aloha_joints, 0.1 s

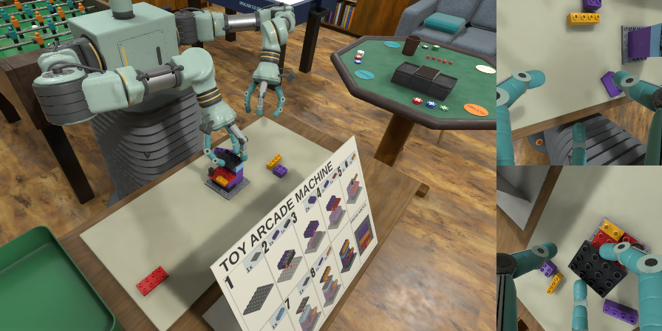R joints 106 24 -96 109 -136 99 54, 555 -63 120, 49 2 -87, -87 -4 -49, 55, tips 0 -37 147, 30 18 147, -29 18 146. L joints 96 56 -83 121 -106 79 -18, 470 160 116, 25 -46 -86, 42 -75 52, 87, tips 0 52 147, 45 -26 147, -44 -26 147. Torso joints 244. Base. Camera 957 -500 656, -45 56 -69, 75 66 5
[1.674, 0.981, -1.452, 2.111, -1.853, 1.384, -0.307, 0.62, 0.000, 0.052, 0.147, 0.045, -0.026, 0.147, -0.044, -0.026, 0.147, 1.846, 0.427, -1.672, 1.899, -2.372, 1.725, 0.936, 0.39, 0.000, -0.037, 0.147, 0.030, 0.018, 0.147, -0.029, 0.018, 0.146, 0.244, 0.000, 0.000, 0.000]

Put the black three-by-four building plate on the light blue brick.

[1.674, 0.981, -1.452, 2.111, -1.852, 1.384, -0.307, 0.62, 0.000, 0.052, 0.147, 0.044, -0.026, 0.147, -0.045, -0.026, 0.147, 1.846, 0.427, -1.673, 1.900, -2.373, 1.725, 0.937, 0.41, 0.000, -0.037, 0.147, 0.032, 0.019, 0.147, -0.033, 0.018, 0.147, 0.244, 0.000, 0.000, 0.000]
